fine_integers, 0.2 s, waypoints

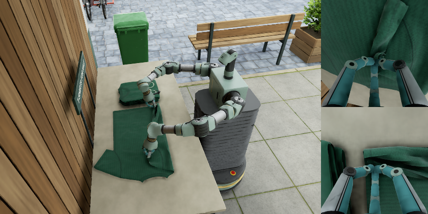R 548 -186 830, -30 0 -95, 51 85 -16, 0, tips 0 -9 144, 4 3 142, -5 5 143. L 655 312 841, 21 0 -98, -91 -37 -20, 1, tips 0 9 144, 7 -5 143, -7 -5 143. Base. Camera 694 1316 2117, -10 -75 -65, -99 17 -4
54778,-18551,82960,-7889,-27351,1155,0,0,-889,14397,433,297,14212,-535,519,14253,65531,31166,84082,-24909,16858,-2702,117,0,915,14399,709,-453,14350,-683,-452,14328,0,0,0

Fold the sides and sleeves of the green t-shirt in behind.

54918,-18493,82856,-7835,-27251,1199,2038,0,1204,13037,-1855,-1087,12211,1853,-1083,12157,66024,31159,83509,-24841,16770,-2867,1990,0,-1134,13049,-1824,1050,12205,1814,1043,12177,9,-1,-1
